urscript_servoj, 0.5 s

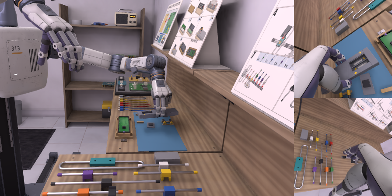R joints 99 55 -62 106 -104 98 -134, 542 -265 1115, 0 0 -100, 100 0 0, 96, tips 15 -12 123, 21 106 124, 4 106 125, -13 107 122, -28 104 102. L joints 68 41 -60 80 84 -66 -24, 651 191 862, 3 2 -100, -57 82 -1, 41, tips 15 -19 125, 24 -75 126, 6 -75 125, -10 -43 56, -22 -42 51. Torso joints 594. Base. Camera 960 -731 1210, -35 89 -28, 92 38 5
servoj([1.7221, 0.9649, -1.0803, 1.8491, -1.8154, 1.7131, -2.3432]) # right
rq_move(0) # right
set_thumb([0.015, -0.012, 0.123]) # right
set_index([0.021, 0.106, 0.124]) # right
set_middle([0.004, 0.106, 0.125]) # right
set_ring([-0.013, 0.107, 0.122]) # right
set_little([-0.028, 0.104, 0.102]) # right
servoj([1.1842, 0.7212, -1.0557, 1.3991, 1.4627, -1.1439, -0.4271]) # left
rq_move(145) # left
set_thumb([0.015, -0.019, 0.125]) # left
set_index([0.024, -0.075, 0.126]) # left
set_middle([0.006, -0.075, 0.125]) # left
set_ring([-0.010, -0.043, 0.056]) # left
set_little([-0.022, -0.042, 0.051]) # left
set_torso([0.594])
set_base([0.000, 0.000, 0.0000])

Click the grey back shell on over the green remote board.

servoj([1.7211, 0.9657, -1.0808, 1.8503, -1.8162, 1.7122, -2.3430]) # right
servoj([1.2030, 0.6194, -1.0546, 1.3175, 1.7997, -1.5337, -1.2128]) # left
rq_move(184) # left
set_thumb([0.019, -0.061, 0.108]) # left
set_index([0.022, -0.052, 0.120]) # left
set_middle([0.005, -0.053, 0.117]) # left
set_ring([-0.010, -0.044, 0.056]) # left
set_little([-0.021, -0.041, 0.052]) # left
set_base([0.000, 0.000, -0.0002])
